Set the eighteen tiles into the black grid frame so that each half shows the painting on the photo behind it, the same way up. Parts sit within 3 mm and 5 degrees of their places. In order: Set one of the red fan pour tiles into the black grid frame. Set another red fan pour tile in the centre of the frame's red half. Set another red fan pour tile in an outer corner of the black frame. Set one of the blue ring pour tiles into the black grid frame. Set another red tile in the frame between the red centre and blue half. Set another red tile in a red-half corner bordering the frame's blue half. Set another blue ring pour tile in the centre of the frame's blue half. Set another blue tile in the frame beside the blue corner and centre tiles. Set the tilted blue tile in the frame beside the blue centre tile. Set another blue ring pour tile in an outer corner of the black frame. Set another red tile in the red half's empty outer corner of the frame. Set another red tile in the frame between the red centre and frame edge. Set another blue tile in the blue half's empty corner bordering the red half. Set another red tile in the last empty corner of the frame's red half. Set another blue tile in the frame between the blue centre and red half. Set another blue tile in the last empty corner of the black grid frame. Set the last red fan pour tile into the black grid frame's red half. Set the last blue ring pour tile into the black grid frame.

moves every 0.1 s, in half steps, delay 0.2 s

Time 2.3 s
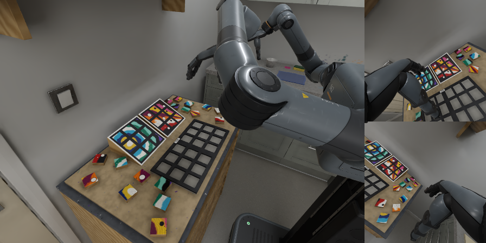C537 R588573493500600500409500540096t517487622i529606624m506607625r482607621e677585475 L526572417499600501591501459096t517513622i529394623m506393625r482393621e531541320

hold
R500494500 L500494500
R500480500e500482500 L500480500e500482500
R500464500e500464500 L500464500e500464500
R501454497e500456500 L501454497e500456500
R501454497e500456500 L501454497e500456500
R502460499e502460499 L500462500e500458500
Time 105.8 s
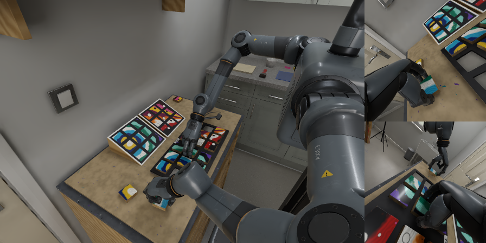C537 R517653397495599491455489411049t517514624i527580625m506580625r486543556e574554477 L489649337500600500592500461045t517484624i526422625m506422625r487460560e539546262

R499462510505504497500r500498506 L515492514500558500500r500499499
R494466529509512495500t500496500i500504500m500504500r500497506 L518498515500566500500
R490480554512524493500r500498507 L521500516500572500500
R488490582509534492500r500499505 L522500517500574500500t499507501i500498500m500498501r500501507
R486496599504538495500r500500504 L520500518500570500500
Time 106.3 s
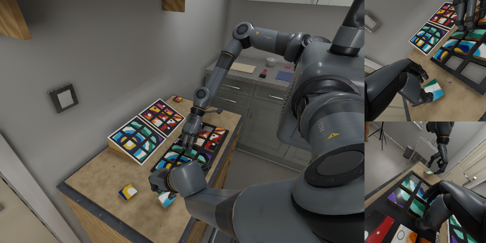C537 R516645401497600494451494413056t517510624i527583625m506583625r487541561e574544477 L492644341499600500569500427032t518475623i526426625m506427624r487459558e538534266

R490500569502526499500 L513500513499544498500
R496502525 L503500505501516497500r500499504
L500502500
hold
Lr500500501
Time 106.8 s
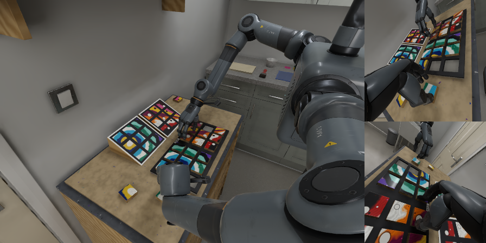C537 R514644418500600499432499427061t516508624i527586625m506586625r487540566e579537481 L496644344500600500528500404040t517481623i526425625m506425625r487460565e537539265

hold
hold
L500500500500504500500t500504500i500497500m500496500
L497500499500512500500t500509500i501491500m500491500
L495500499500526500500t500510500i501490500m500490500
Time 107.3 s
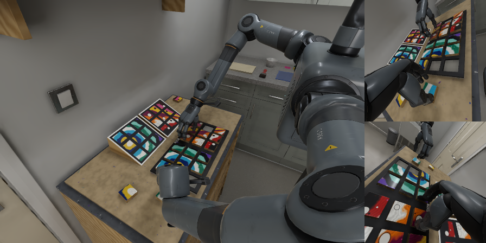C537 R514644418500600499432499427062t516508624i527586625m506586625r487540566e579537480 L496644344500600500528500404040t516482624i526425625m506425625r487460567e537539265

L491500501500542500500
L487500501500554500500m500496500
L484500500500562500500
L486500499499564498500
L487500501499562498500
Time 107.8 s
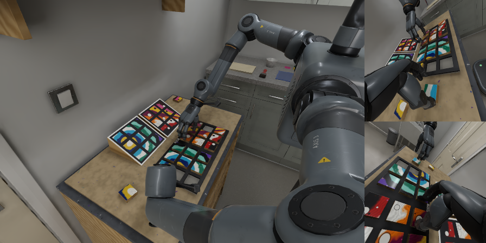C537 R514644418500600500432499427062t516508624i527586625m506586625r487540566e579537480 L494644344500600501498501400060t516492624i527415625m506415625r487460567e536547264

L489502502500552500500
L491502501500540500500
L497502499497522499500
L500500500498508501500
L500500500500502500500
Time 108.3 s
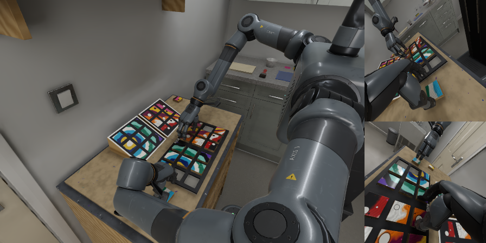C537 R514644418500600500432499427062t516508624i527586625m506586625r487540566e579537480 L490645344500600501448501414061t516492624i527414625m506414625r487460567e529560269

hold
hold
hold
hold
R501500506500502500500 L501508502
R503500512500506500500 L502518503
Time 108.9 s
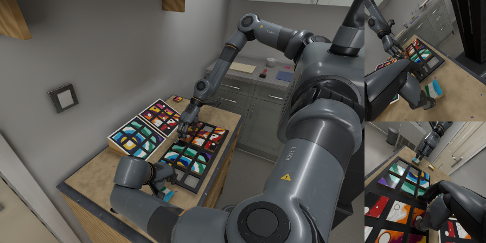C537 R514644418500600499432499427062t516508624i527586625m506586625r487540566e579537480 L490645344500600500445500417061t516492624i527414625m506414625r487460567e528561270

R508500530500512500500 L502526503
R511500547500518500500 L501530502t500496500i500503500m500503500
R513500562500524500500 L501530502t500494500i499505500m500509500
R514500571500526500500 L501526502m500511500
R514500575500528500500 L502520499t500495500i500505500m500505500
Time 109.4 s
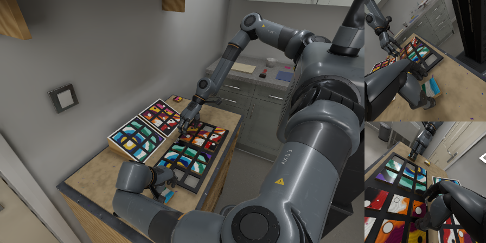C537 R515644424500600500426500433062t516508624i527586625m506586625r487540566e583537483 L490650344500600500445500416061t516492624i527415625m506414625r487460567e528565271

R511500575502528499500 L502514499t500496500i500505500m500504500
R509500574502528499500 Lt500501500i500505500m500499500
R506498573500528500500 Lt501498500i500501500m500503499
R505500576500528500500 Lt501492500i500501500m500505499r500500498
R504500577500528500500 Lt501487498i500503499m500507498r500500497
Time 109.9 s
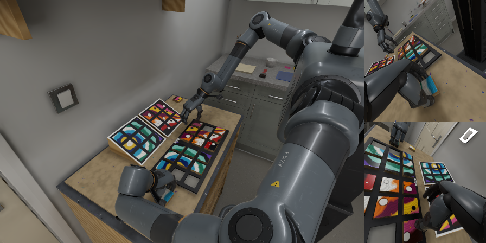C537 R518644446500600500410500457062t516508624i527586625m506586625r487540566e595536490 L491655344500600500445500417048t516487624i526422625m506422625r487460567e528568271

R501500576500528500500 L500496500t501487498i500504499
R499500573500528500500 L500490500t501486498i500507499m500509498r500500497
R496500572500528500500 L500472500500502500500r500500497
R494500576500528500500 L500456500500504500500
R491500575500528500500 L502454503500510500500r500500497
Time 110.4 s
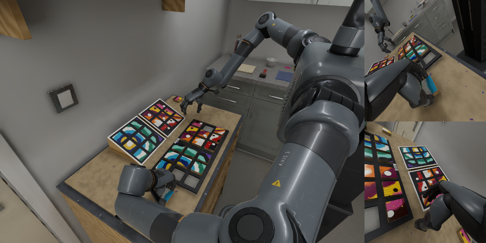C537 R519644466500600500402500482062t516508624i527586625m506586625r487540566e604536493 L490653344500600500445500417045t517485623i526423624m506423625r487460563e528567271

R488498574500528500500 L508462505500522500500
R484498572500528500500 L512476509500542500500
R482500571502528499500e485494495 L517492513500560500500t500486498r500499497
R479500570502528499500e477494493 L518500515499570498500
R476500570501528502500e477496493 L521500516499572498500
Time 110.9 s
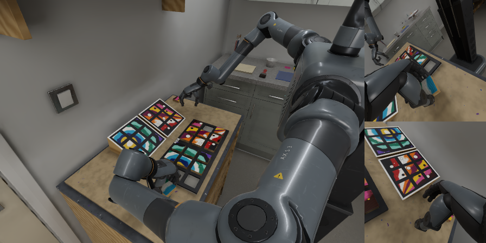C537 R516644484500600499400500506062t516508624i527586625m506586625r487540566e606536493 L492644345499600500431500428045t517485623i526423624m506424625r487460560e526563272

R473500569501528502500e472500491 L521500516500574500500
R472500567500528500500e465502488 L524500516500574500500r500499499
R470498567500530500500e461502486 L523500515499574498500
R466500564500528500500e458506483 L523500515499574498500
R463502564502528499500e455514483 L523500515500574500500
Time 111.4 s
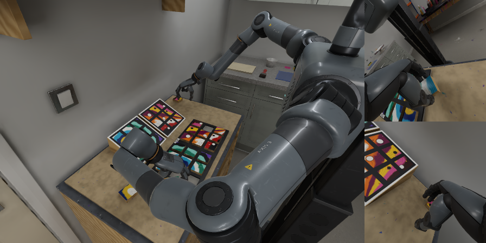C537 R509644506500600499406500535062t516508624i527586625m506586625r487540566e599536491 L498644349500600501400500495045t516485623i526423624m506424625r487458557e517570282

R461504560502528499500e453518479 L523500515498574501500
R468506549502522499500 L523498515498574501500
R477506537503516501500 L523498515500572500500e476490538
R486504520501510502500e484516493 L523500515500572500500e471470541
R495504508500506500500e497512499 L523500515500574500500e470462543
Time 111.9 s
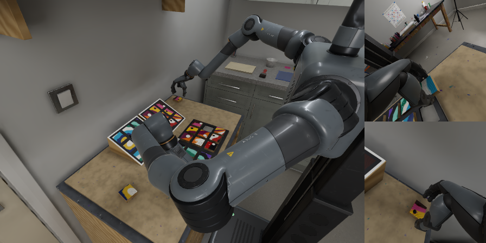C537 R499645521501600500417501556062t516508624i527586625m506586625r487540566e586539486 L504644353500600500421500561045t516485623i526423624m506424625r486458557e511572293

R499502503 L523498515500574500500e476468538
L523498515502572499500e484480528
L522500513504572500500
L520500511508574498500
L520502511508572498500
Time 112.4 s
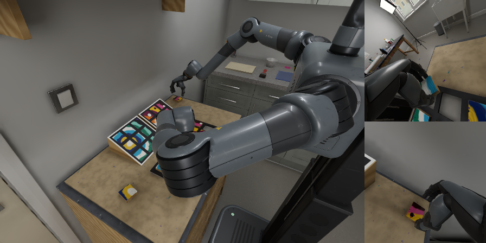C537 R498646523500600500419500559062t516508624i527586625m506586625r487540566e584541484 L510644357501600501479499598045t516485623i526423624m506424625r486458557e504564303

L519504512509570499500
L516506511510558501500
L513508506507544500500
L506506503504526500500
L503504501502510499500
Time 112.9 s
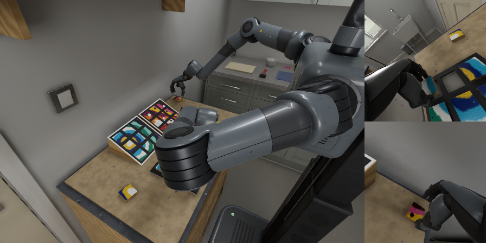C537 R498646523500600500419500559062t516508624i527586625m506586625r487540566e584541485 L515645360504600507536492593045t516485623i526423624m506424625r486458557e503561304

hold
L501500502500500500500
hold
L500500500
hold
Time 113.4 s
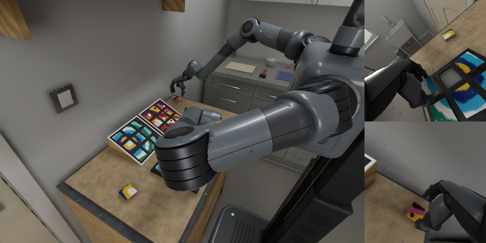C537 R498646523500600500419500559062t516508624i527586625m506586625r487540566e584541485 L516646361505599509547490588045t516485623i526423624m506424625r486458557e503561303

hold
R502508499 L497506495
R503518501500498500500 L496512493500502500500
R503526501e511532510 L497514495
R502530499t500503500i500498500m500497500e511538510 L498516497
R503532501t500509500i499492500m500491500e510538508 L499516498
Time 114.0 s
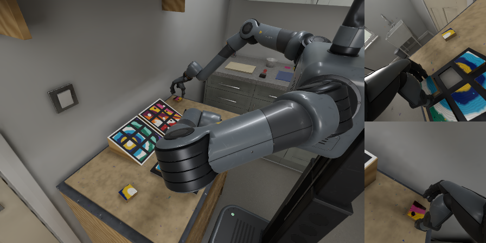C537 R498648523500600500419500559062t516508624i527586625m506586625r487540566e584543485 L515647360505599509548490587045t516485623i526423624m506424625r486458557e504561303

R500528500t500502500i500499500m500499499 L502514499
R500518500t501506500i500498500m500497499r500500499 L502512499
R500512500t500502500i500497500m500496500r500500501 L502510499
R500506500t500504500m500495500e508516505 L499504498
Rt500504500i500495500m500495500r500500501
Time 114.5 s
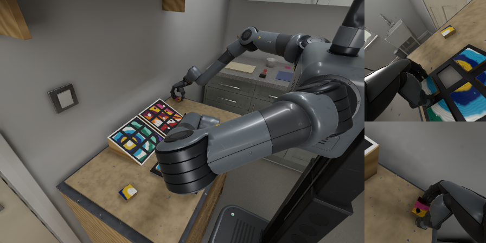C537 R499655523500600500419500558052t517513624i527583625m506581624r487540566e586551486 L515652359505599509548490587045t516485623i526423624m506424625r486458557e504563303

Rt500501500i500499500m500499500
Rt501506499i500498499m500497499r500500498
R500500500t501512498i500495499m500495498r500500497
Rt501513498m500494498
Rt501513499i499493500m500493499r500500497 Lt501490499i500504500m500506499
R500496500r500500497 Lt500497500i500501500m500502500
R500488500r500500497e510498506 Lt500501500i500499500m500499500
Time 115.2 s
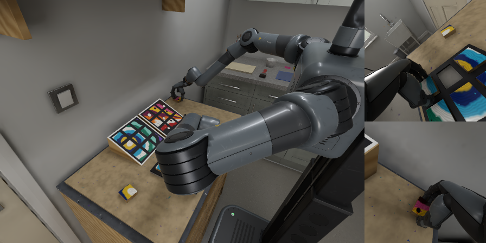C537 R499656523500600500419500558046t517516623i526579624m506578624r487540565e587553487 L515652359505599509548490587045t516485623i526423624m506424625r486458557e504563303

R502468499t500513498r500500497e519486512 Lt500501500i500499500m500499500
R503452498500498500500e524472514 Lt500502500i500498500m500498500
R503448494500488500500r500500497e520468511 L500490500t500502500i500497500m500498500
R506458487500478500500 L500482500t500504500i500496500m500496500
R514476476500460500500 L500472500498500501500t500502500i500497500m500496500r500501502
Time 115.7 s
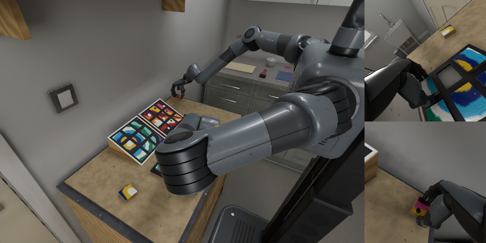C537 R499651523500600500419500558045t517516624i526578625m506578625r487540561e590550489 L515652359505599509548490587049t516487623i526422624m506422625r486458557e504563303

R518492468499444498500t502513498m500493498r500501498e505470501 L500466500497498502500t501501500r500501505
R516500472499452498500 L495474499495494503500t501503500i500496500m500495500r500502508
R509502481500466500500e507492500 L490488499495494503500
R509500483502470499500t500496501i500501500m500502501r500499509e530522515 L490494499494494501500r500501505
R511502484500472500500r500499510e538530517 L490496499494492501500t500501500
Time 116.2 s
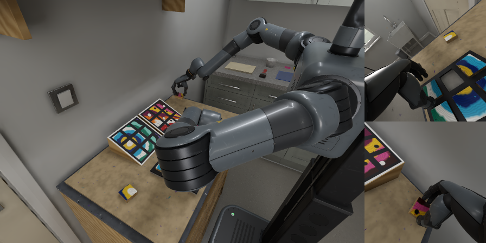C537 R502644518500600499404500528044t517517623i526577625m506577624r487541558e593541490 L514646359504600507547492588056t516490623i527418624m506418625r487459560e504560303

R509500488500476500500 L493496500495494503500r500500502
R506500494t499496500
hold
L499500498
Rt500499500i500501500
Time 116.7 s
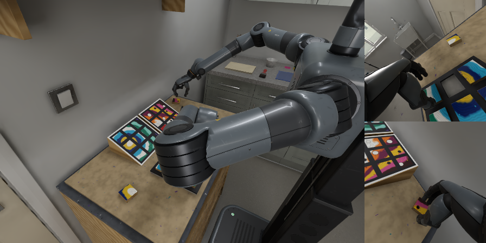C537 R504644514500600500400500505039t517519624i526575625m506575624r487540566e599547493 L512644359501600502542497591062t517493624i527415624m506414625r487460566e503560305

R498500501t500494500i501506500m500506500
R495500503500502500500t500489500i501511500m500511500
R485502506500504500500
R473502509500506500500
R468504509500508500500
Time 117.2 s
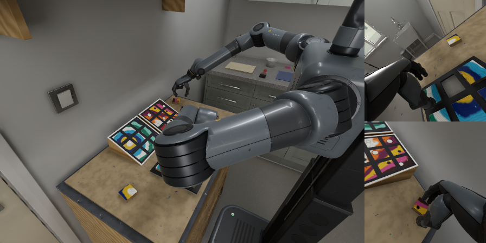C537 R503644514500600500400500505046t517516623i526578625m506578625r487540567e599547492 L512644358501600502542497591062t517493624i527415624m506414625r487460567e503560305

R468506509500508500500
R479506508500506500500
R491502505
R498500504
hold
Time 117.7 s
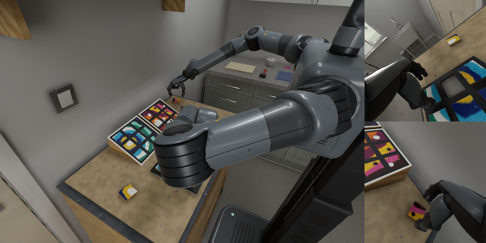C537 R496646516500600500401500511062t517507623i527586625m506586624r487540567e592551490 L512644358501600502542497591062t517493624i527415624m506414625r487460567e503560305

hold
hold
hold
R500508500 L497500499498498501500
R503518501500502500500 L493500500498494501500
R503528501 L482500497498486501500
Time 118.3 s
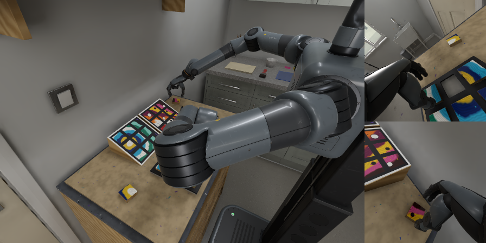C537 R496646517500600500401500511062t517507623i527586625m506586624r487540567e592552490 L512644358501600502542497591062t517493624i527415624m506414625r487460567e503560305

R501532502t500505500i500497500m500497500 L468498493497480499500
R498532501t500507500i499492500m500492500 L458498488497474499500
R498528501i499489500m500489500 L453500488498468501500
R500520500t500505500i500495500m500495500 L452500489500466500500
R502514499t500504500i500496500m500496500 L452500489500468500500
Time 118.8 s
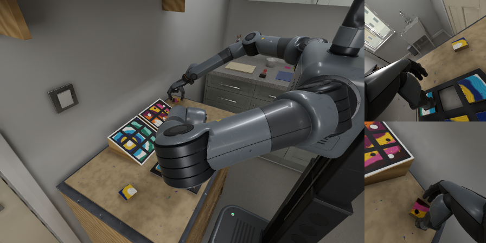C537 R496653517500600500401500512056t517511623i527583625m506584625r487540567e591557489 L505644357501600500528500596062t517493624i527415624m506414625r487460567e503560304

Rt500502500i500499500m500499500 L453500488500468500500
R500502500t501507499i500496499m500496499r500500498 L452500489501468502500
Rt501511499i500494499m500494499r500500497 L451500487501468502500
Rt501512498i499493499m500493498 L452500489500468500500
R500496500t501513499i499492500m500493499r500500497 L452498489500468500500
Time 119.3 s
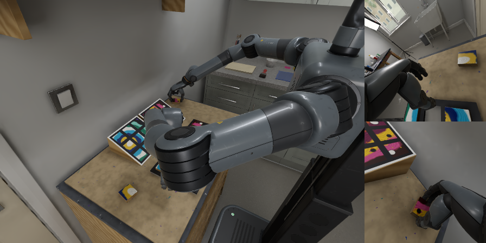C537 R496656517500600500401500512046t517514623i526577625m506578625r487540566e590559488 L490644354500600500494500600062t517493624i527415624m506414625r487460567e504561303

R500488500r500500497 L452500489500468500500
R500468500i499493499e503470505 L452500489500468500500
R502450499500498500500t501514498r500500497e510458508 L453500488500468500500
R505448492500490500500 L453500488500468500500
R510456485500478500500 L453500488501470502500
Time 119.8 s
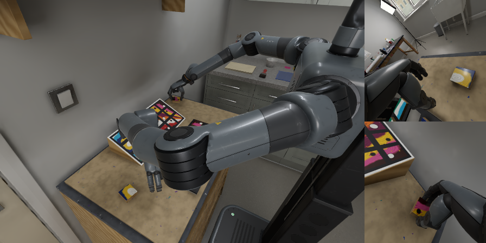C537 R496653517500600500401500512045t517515624i526576625m506576625r487540562e590557488 L478644351501600500467500594062t517493624i527415624m506414625r487460567e503562305

R516474476500458500500r500501497 L452500489501470502500
R523490468500442500500 L453500491500468500500
R526500461497432499500 L453500491500468500500
R527500459497428499500 L454502490500470500500
R527500456500426500500m500493498r500501499e487526494 L462502490500474500500
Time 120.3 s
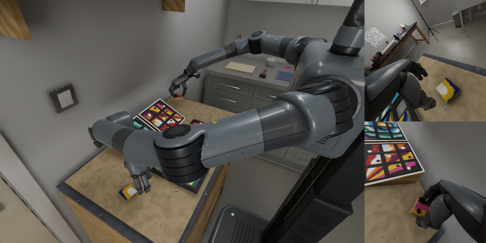C537 R500644511500600501403500477045t517515623i526577625m506577625r487541558e597556492 L464644348501600500438500578062t517493624i527415624m506414625r487460567e502565310

R527500456500426500500e480518489 L470502492499480503500
R527500456499426498500e472516484 L483502494499488503500
R530502457499428498500
R527502456499428498500 L498500501
R528502458499426498500
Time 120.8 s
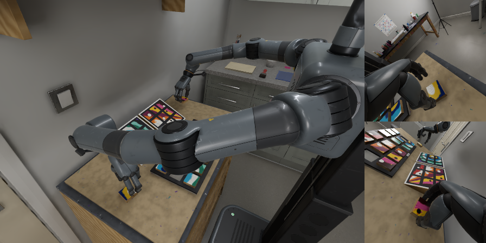C537 R507644500500600501439500420045t517515623i526576625m506576625r486542557e595563490 L455645346500600500424500565062t517493624i527415624m506414625r487460567e501567316

R528502458499426498500
R527502456499426498500e469500479
R527500456501428497500e471496482
R527500456502428499500e476496486
R527502456502426499500
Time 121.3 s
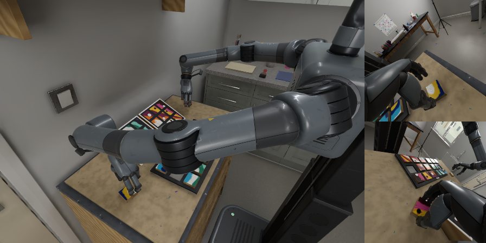C537 R514644488499600499504500400045t517515623i526576625m506576625r486542557e587565485 L455645346500600500424500565062t517493624i527415624m506414625r487460567e501567317

R528500458502426499500 L502500499
R526500457501428497500
R527500459501428497500
R527500459500428500500e492490498
R528500458500430500500e496486500
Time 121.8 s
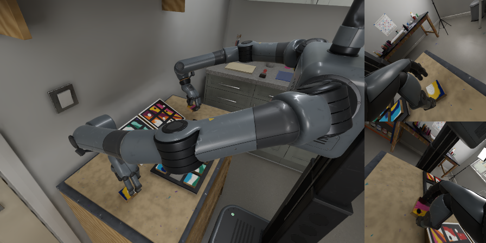C537 R521644476500600500566500425045t517515623i526576625m506576625r486542557e583565483 L455645346500600500424500565062t517493624i527415624m506414625r487460567e501567317

R528498458502430499500e496490500
R527500459500428500500e497494499
R527500459499428498500e497492499
R526500457500430500500e495492499
R526500457500430500500e498490501
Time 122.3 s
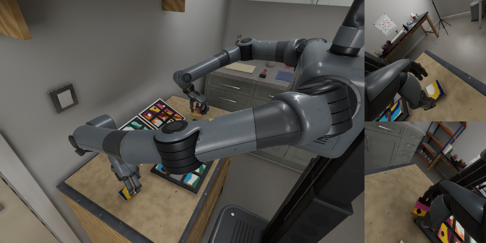C537 R529644465499600500599500484045t517515623i526576625m506576625r486542557e582562483 L455645346500600500424500565062t517493624i527415624m506414625r487460567e501567317

R527500459498428501500e502488503
R529500459497428502500e506488506
R527500459496430505500e504472507
R527504459494430506500e500468504
R526506461495432508500e502476503
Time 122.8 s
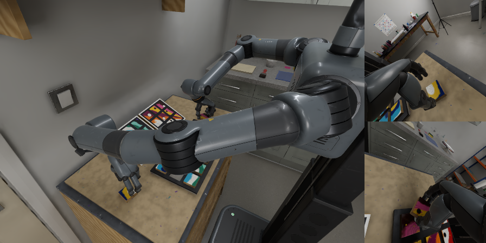C537 R535644454499600498590502544045t517515623i526576625m506576625r486542557e583559483 L455645346500600500424500565062t517493624i527415624m506414625r487460567e501567317

R523510468495444508500e505484504
R517512474494458506500e488456495
R510508485498474504500e478448487
R502504496499490503500e488468491
hold
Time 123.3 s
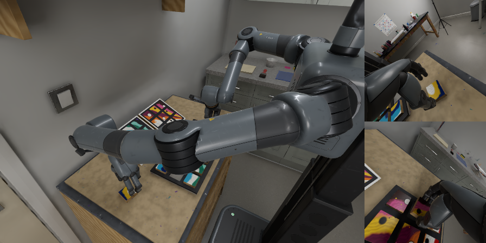C537 R542646444495599491549510586045t517515623i526576625m506576625r486542557e582551484 L456645346500600500424500565062t517493624i527415624m506414625r487460567e501567317

hold
R500498500500500500500
hold
hold
hold
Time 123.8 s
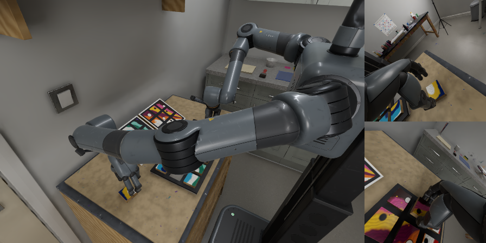C537 R542647444495599491547511587045t517515623i526576625m506576625r486542557e580547482 L455645346500600500424500565062t517493624i527415624m506414625r487460567e501567317

R500506500500498500500e495498496 L497508499
R503510501e490492492 L497516499
R503514501500498500500 L497526499
R501516502 L497530499t500497500i500503500m500503500
R501518502 L499530498t500491500i499505500m500509500
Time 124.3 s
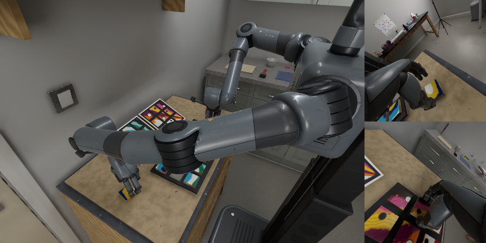C537 R542648444495599491546511588045t517515623i526576625m506576625r486542557e579546482 L455647346500600500424500565062t517493624i527415624m506414625r487460567e501568318

R500516500 L500526500t500489500i499505500m500510500
R500512500 L500520500t500495500i500505500m500505500
R500506500 L500512500t500497500i500505500m500504499
R502504499 L502506499t500502500i500505500m500501500
R501502502 L502504499t501496500i500501500m500504499
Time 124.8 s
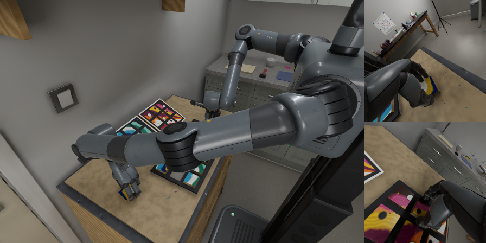C537 R542652444495599491546511588045t517515623i526576625m506576625r486542557e578548481 L454654346500600500424500565048t517485624i527421624m506421625r487460567e502572321

Lt501490499i500502500m500505499r500500497
Lt501485498i500503500m500507499
Li500504500m500506499r500500497
Lt501486498i500506499m500508498r500500497
Rt501510499i500495500m500495499 L500500500r500500497
